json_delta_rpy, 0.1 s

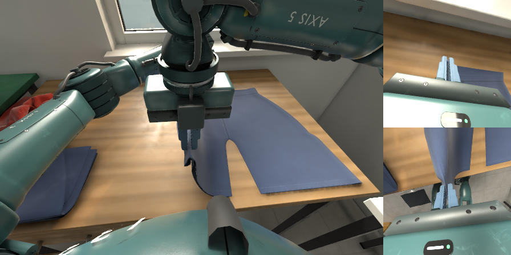R 295 45 961, 0 0 -100, 24 -97 0, 6. L 727 90 880, 67 13 -73, 19 -98 0, 5. Base. Head 9 46. Camera 109 12 1192, 69 10 -72, 15 -99 0

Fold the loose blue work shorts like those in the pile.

{"right": {"position": {"x": 4.8, "y": -16.1, "z": 7.9}, "rotation": {"roll": 1.0, "pitch": 0.4, "yaw": 0.0}}, "left": {"position": {"x": 2.1, "y": -8.7, "z": 4.5}, "rotation": {"roll": 0.0, "pitch": 0.2, "yaw": -0.3}, "grip": 0.00}}
